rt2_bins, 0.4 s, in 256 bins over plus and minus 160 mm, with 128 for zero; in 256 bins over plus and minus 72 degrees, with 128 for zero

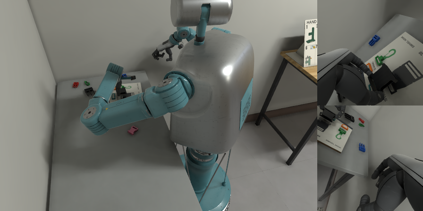R 416 -282 104, 0 0 -100, 94 34 0, 26, tips 16 18 107, 16 75 107, 6 44 74. L 516 34 49, 1 1 -100, -74 67 0, 25, tips 16 -19 124, 15 -74 125, 7 -44 63. Base. Camera -161 792 852, 36 -65 -67, -86 -50 2

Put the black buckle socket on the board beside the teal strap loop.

0 128 128 128 128 128 128 187 128 128 128 128 128 128 128 128 128 117 121 119 128 128 118 228 128 128 128 128 128 128 128 128 128 128 128 128
